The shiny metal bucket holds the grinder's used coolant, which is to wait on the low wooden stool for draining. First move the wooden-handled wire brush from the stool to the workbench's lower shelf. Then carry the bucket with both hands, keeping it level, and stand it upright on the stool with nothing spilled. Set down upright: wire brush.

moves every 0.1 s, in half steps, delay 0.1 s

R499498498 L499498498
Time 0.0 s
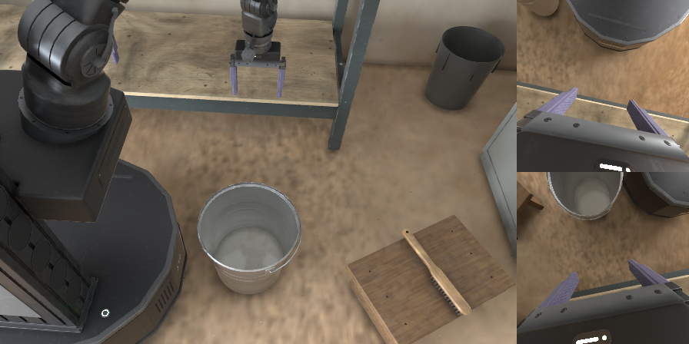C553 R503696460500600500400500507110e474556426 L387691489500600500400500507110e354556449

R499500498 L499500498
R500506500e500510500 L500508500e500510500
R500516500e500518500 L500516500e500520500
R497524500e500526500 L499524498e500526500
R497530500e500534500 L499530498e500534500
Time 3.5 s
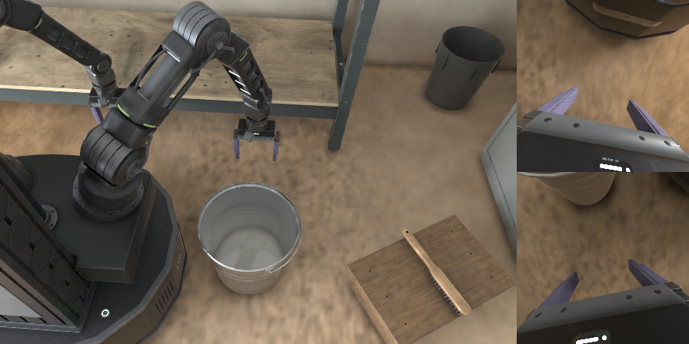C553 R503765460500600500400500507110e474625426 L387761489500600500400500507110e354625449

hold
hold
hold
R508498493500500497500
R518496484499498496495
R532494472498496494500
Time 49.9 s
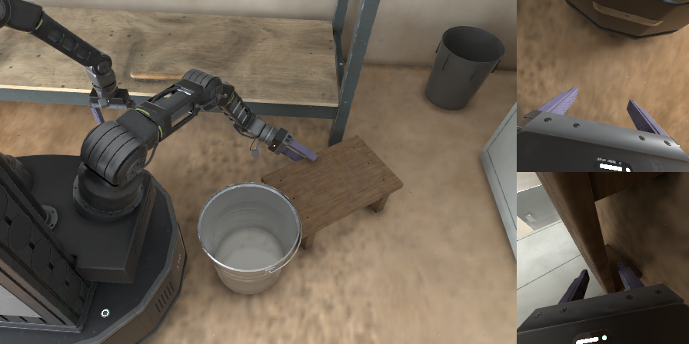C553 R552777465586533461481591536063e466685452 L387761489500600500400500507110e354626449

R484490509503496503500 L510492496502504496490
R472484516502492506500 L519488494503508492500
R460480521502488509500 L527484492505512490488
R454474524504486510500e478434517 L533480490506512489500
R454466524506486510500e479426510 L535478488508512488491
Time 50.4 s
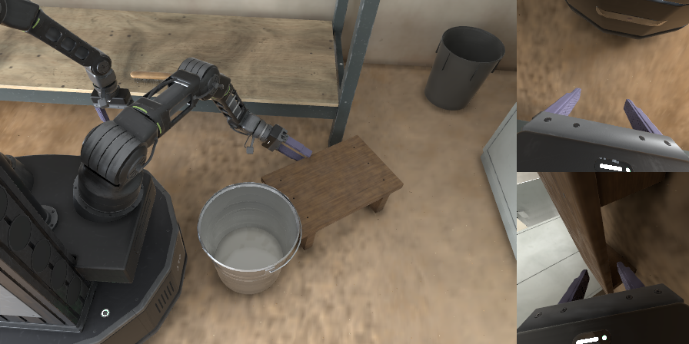C553 R545774469587539468473589536063e463672455 L392758488506600503401505514091e353623448

R462446520506486513500e489410499 L533480490508514488500
R471428512505488514497 L535480488505514488492
R486412499505490512500 L536478490505514488500
R497408484504492510500 L533480490505514488492
R508408469501494510494 L533478490508512488500
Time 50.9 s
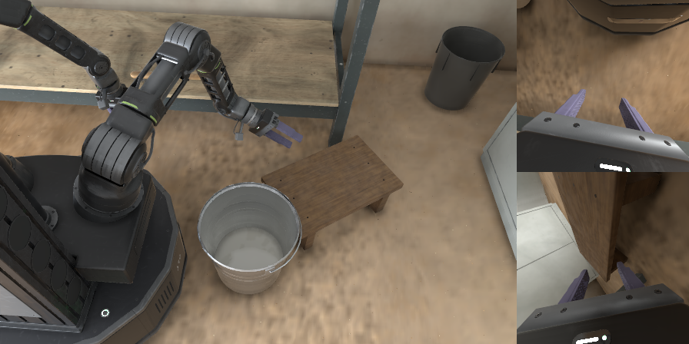C553 R537759473585549481459584536063e461649452 L401753485517598507405514526075e350620446

R516410460501494510490 L535478488508512488491
R517410456501496507500 L535478488505514488500
R519410455501496507497 L535480488505514488492
R519412457501496507500 L533480490506512489500
R516420460501498507500 L532480491506512489500
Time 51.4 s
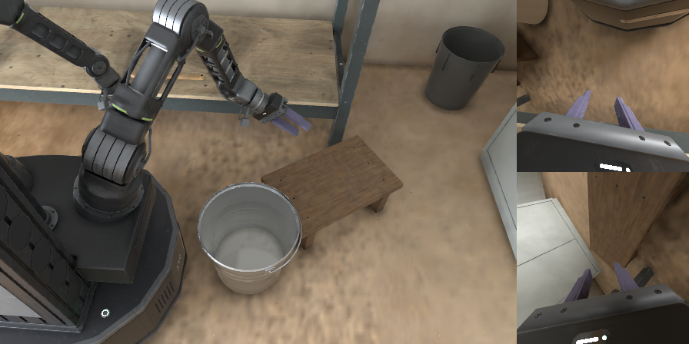C553 R540734462581557487450579534050e463622433 L411748482529595510411523539050e347618445

R512440468500498506500 L522486492505510490500
R509460479 L513490494502506493500
R503480492 L506494498500502497500
R500494497500500500500 L503498500500500500497
L500500500500500500500
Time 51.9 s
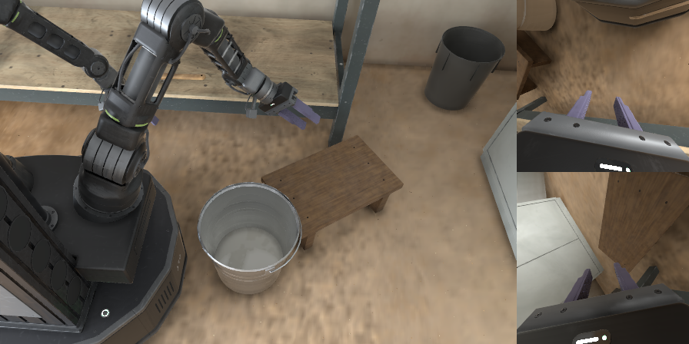C553 R543720455579561489445577534050e463611418 L417745480536593511416527546051e345617445

hold
L499498498
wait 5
L499498498
hold
hold
hold
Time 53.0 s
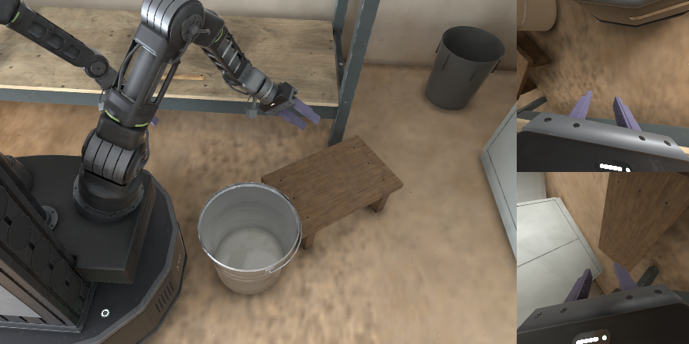C553 R543720455578561489445577533050e463612418 L416745480536593511416527546048e345617445

R500498497
R505502493504502502500
R511508485507504505500
R520514477511506506500
R526520469512508508500e520502480
R528522462516508510500e525502473
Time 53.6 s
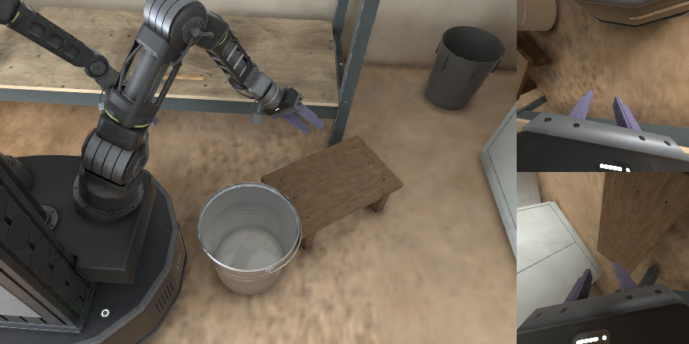C553 R547723451576565490444572540050e464612417 L417745480536593511416527546048e345617445

R529524454520510511500e521498469
R531524447522512513500e521498466
R534524439526514515500e520498462
R532522430529514515500e519498457
R528516423529516515500e515496453
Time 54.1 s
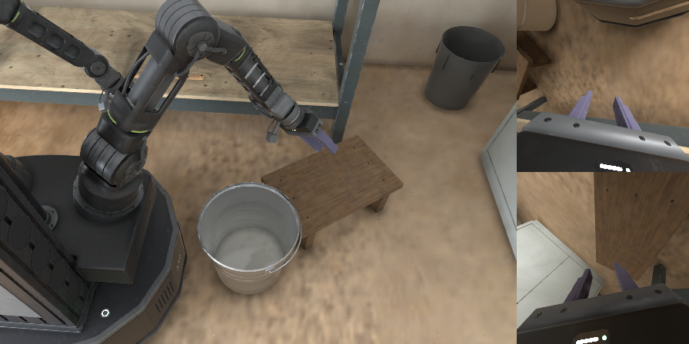C553 R556730436566575496442555560050e471612408 L416745480536593511416527546048e345617445

R524512415529518515500e510494451
R520506411529518515500e506494452
R511500406532520515500e500492452
R504492401532522515500e495490451
R496486400529520515500e490488455
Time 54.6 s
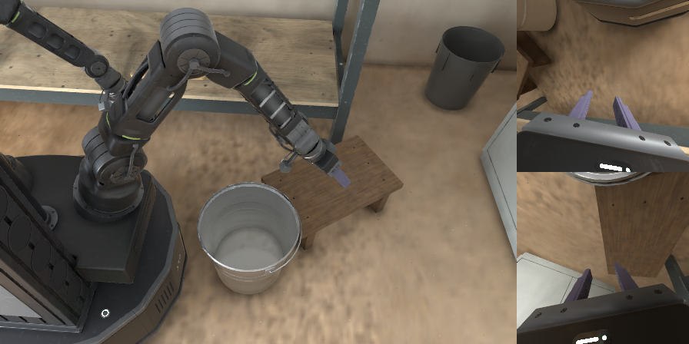C553 R561733412555583508450526582050e473610395 L417745480536593511416527546048e345617445

R487480400529520515500e487488461
R477476403529520515500e483488465
R468472406526520515500e479488470
R462470411523520514500e478488474
R457468418520520514500
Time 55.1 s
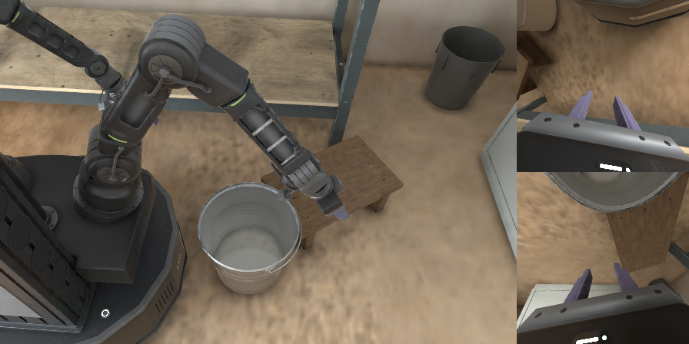C553 R556726385546586521466496594050e468606384 L416745480536593511416527546048e345617445

R453466424520518514500
R452464436519516513500
R453466443516514512500
R452470451513514512500
R456474459512512511500
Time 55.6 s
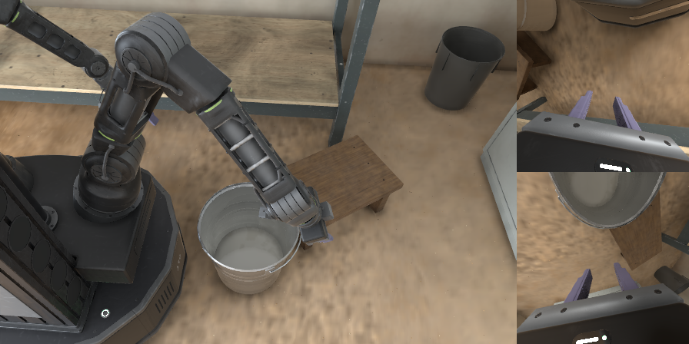C553 R541716365539587529485475596050e460602380 L417745480536593511416527546048e345617445

R462476469511510509500
R471480475507508508500
R477484483505506506500
R485490489
R493496495501500502500
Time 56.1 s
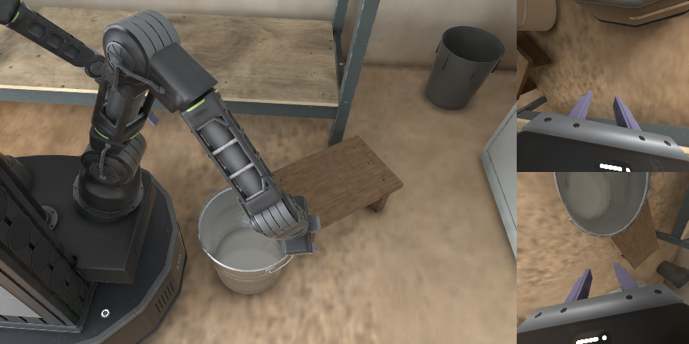C553 R534712359536588533493468594050e458601380 L416745480536593511416527546048e345617445

hold
hold
R496500498 L507496496502502499500
R489502496 L519494489502506496500
R481506493 L535492480503510492500
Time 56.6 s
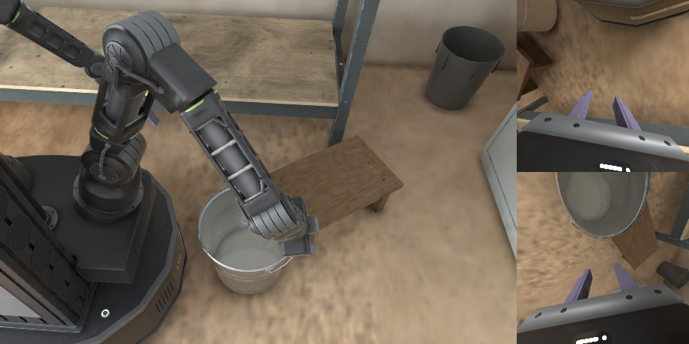C553 R533712358535588533493467594050e458601380 L418744480537592511417528548048e345617445

R472510490 L550488472506514489500
R461516486 L569484461508520485500
R454518484 L581482453508524482500
R453520483 L586478446510526481500
R450520482 L588478442510526481500
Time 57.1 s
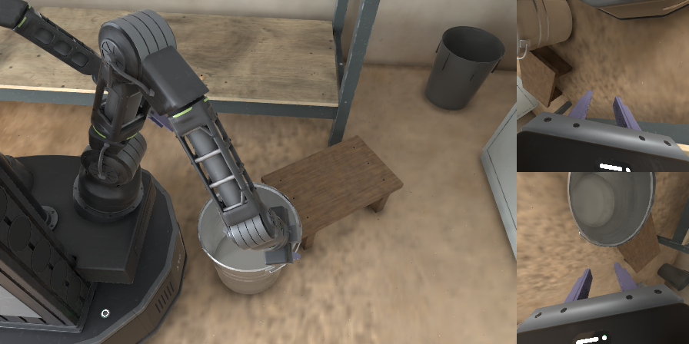C553 R523716355535588533493467594050e456601379 L436741469550586509431534564048e349618445

R450520482 L585478436510526481500
R450520482 L583478433510526481500
R450522482 L580478430509526479500
R450522482 L579480429509528479500
R450520482 L579478429510528481500
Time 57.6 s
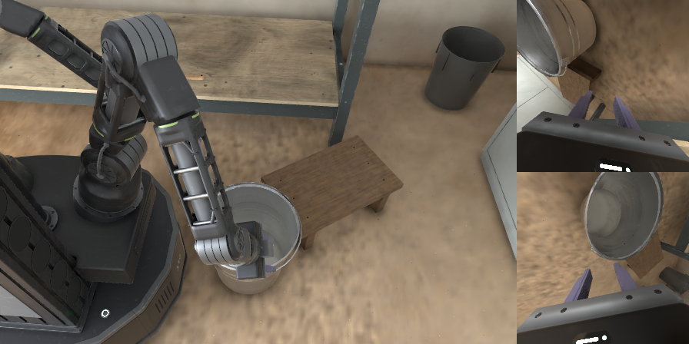C553 R509723350535588533493467594050e457601378 L459735451566575502456537582048e356621444

R453522485 L579478429510526481500
R460524487 L577480430510526481500
R469528492 L574484433510524481500
R480532499 L567496439507520483500
R488532505 L558508447505516488500
